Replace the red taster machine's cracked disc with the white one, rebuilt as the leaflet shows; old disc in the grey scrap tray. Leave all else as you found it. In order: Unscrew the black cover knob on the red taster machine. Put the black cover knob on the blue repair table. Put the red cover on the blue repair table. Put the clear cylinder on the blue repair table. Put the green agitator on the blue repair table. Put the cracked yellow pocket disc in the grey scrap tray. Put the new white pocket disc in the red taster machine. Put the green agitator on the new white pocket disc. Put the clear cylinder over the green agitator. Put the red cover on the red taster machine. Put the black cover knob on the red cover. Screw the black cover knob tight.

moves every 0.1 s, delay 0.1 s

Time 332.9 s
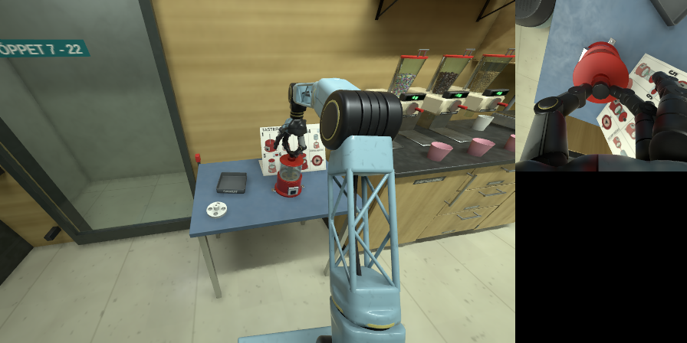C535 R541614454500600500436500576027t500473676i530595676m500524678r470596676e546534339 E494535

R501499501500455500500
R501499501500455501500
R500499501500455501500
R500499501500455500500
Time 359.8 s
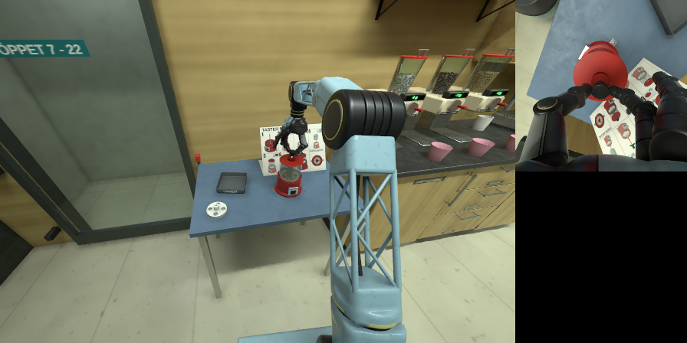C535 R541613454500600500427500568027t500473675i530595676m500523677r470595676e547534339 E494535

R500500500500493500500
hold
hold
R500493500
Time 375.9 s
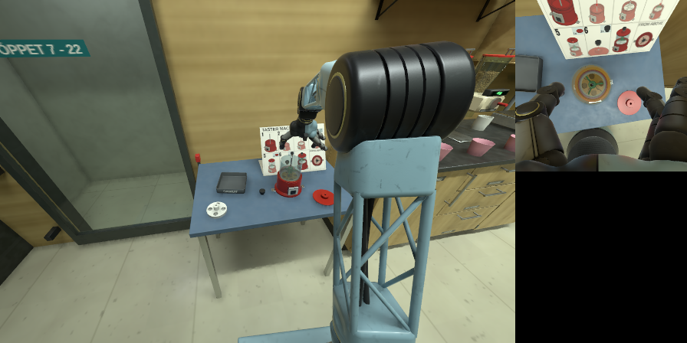C535 R546606451503589545600496500131t500422675i530624657m500576678r470623659e534517308 E494535

R492531503
R498536500
R500536499
R501532499
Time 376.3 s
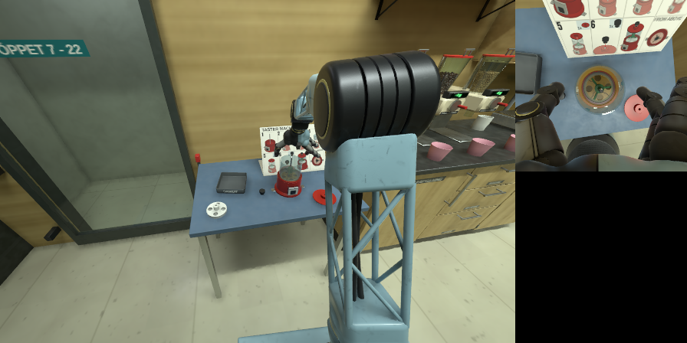C535 R541618453503589545600496502131t500422675i530624657m500576678r470623659e532519313 E494535

R500524500
R500516500
R500506500
R501502499
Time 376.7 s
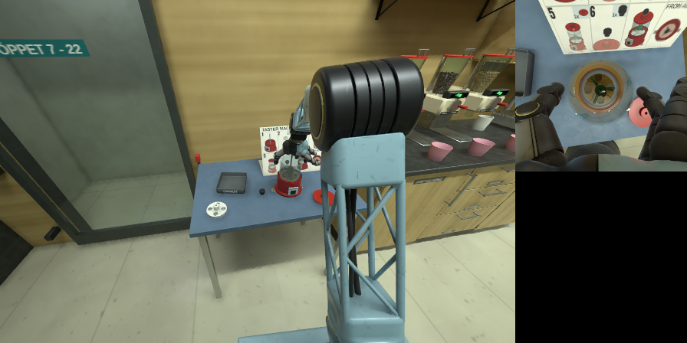C535 R541628453502589545600496502131t500422675i530624657m500576678r470623659e531521316 E494535

hold
hold
R500500500t500503500m500498500r500502498
Rt500506500m500494500
Rt500510500m500491500
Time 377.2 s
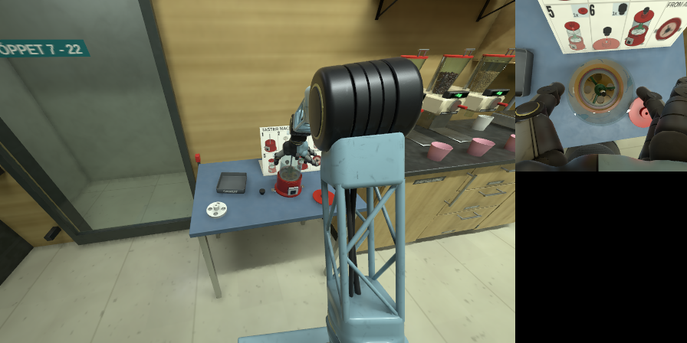C535 R541629453502589545600496502129t500423675i530624657m500575678r470623659e531521316 E494535

Rt500511500m500489500
Rm500494500
Rt500506500m500494500
Rt500498501i500499500m500491501r500502498
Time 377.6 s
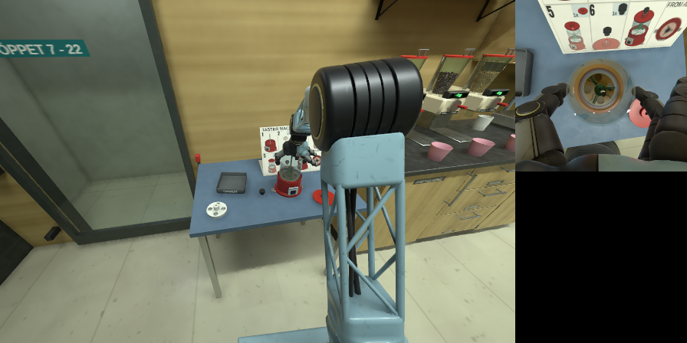C535 R541629453502589545600496502112t500432675i530624657m500567678r470622659e531521316 E494535

Rt500504502i500496504m500481501r500498502
Rt500510502i500492507m500474500r500494505
Rt500513502i500492507m500478500r500492507
Rt500518501i500491507m500475499r500491506
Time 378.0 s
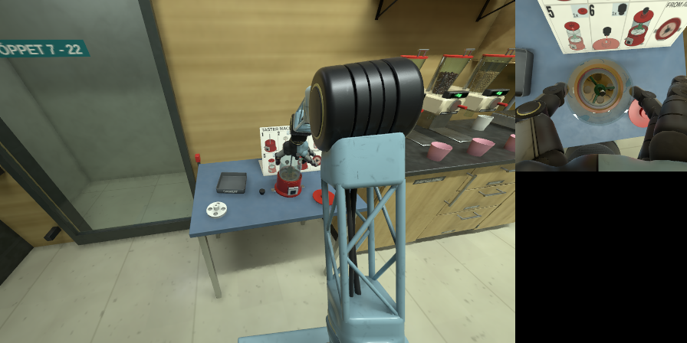C535 R542629453502589545600496502109t500430676i530618663m500562678r470618663e531521316 E494535

Ri500492506r500493505
Rr500493504
Ri500497502m500474499r500492505
hold
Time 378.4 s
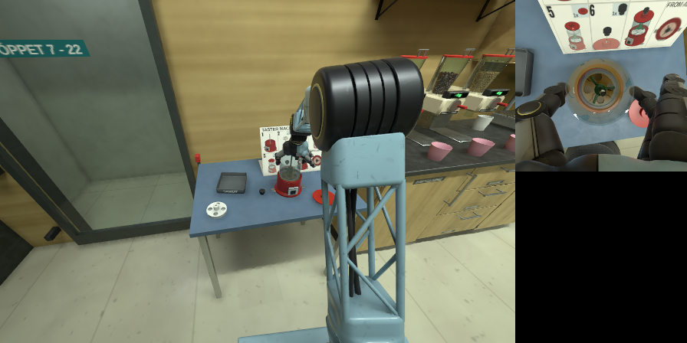C535 R541629453502589545600496502108t500431676i530610669m500563678r470608670e531521316 E494535

R500499500r500493504
R500493500
R500485500t500516501i500499501r500496502
R500471500
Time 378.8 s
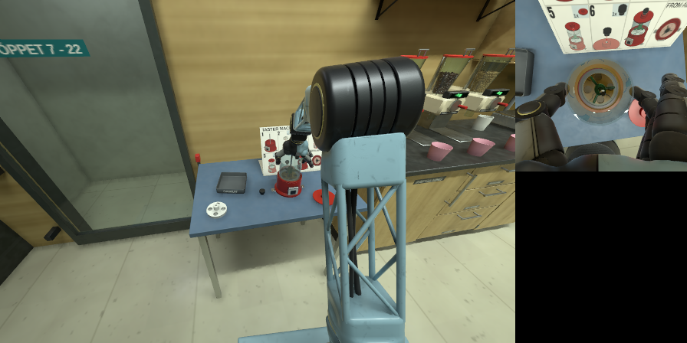C536 R541627453502589545600496502108t500431676i530608670m500563678r470601674e531520316 E494535

R500461500r500497501
R500456500
R500455501i500501499r500497501
R500454501r500497501
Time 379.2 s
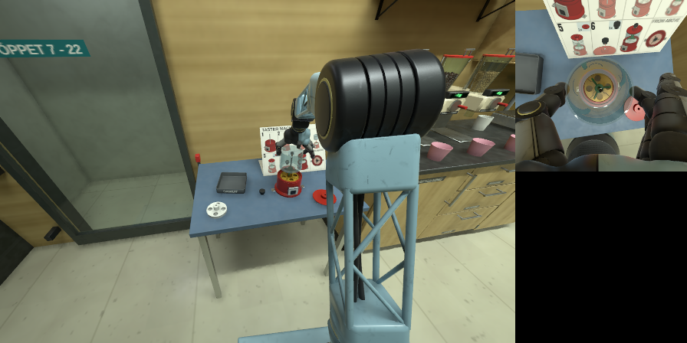C535 R541612453502589545600496502108t500431676i530606672m500563678r470597675e532518311 E494535

R500455500
R500456500
R502459501
R509469503500501500500
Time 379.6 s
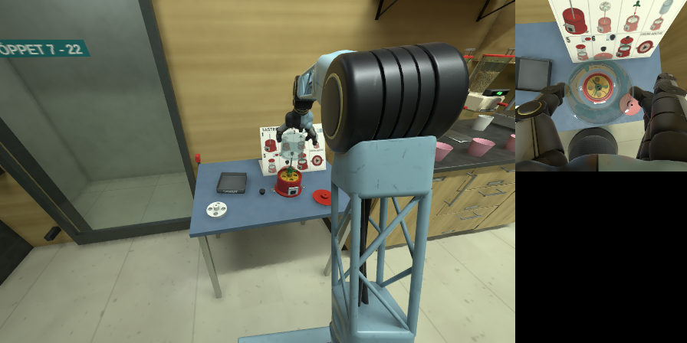C535 R541594453502589545600496502109t500430676i530603674m500562678r470595676e533517308 E494535

R520481506500502500500
R534494509500503500500
R544505513500504500500
R550513514500505500500
